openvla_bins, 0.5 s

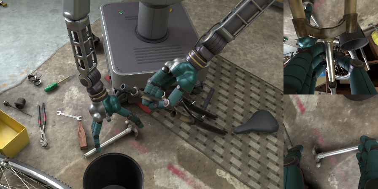R -119 199 1556, 32 80 51, -91 41 -6, 202, tips 0 -120 232, 37 118 234, 0 117 234, -37 117 235. L 46 37 1286, -66 68 34, 35 67 -66, 0, tips 0 10 231, 37 -6 235, 0 -12 235, -37 -1 232. Camera 1402, 7 -64 -76

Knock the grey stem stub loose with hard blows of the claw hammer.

141 141 117 128 128 128 255 128 128 128 128 128 128 128 128 128 128 128 128 128 128 128 128 128 128 0 128 128 128 128 128 128 128 128 128 128 128 128
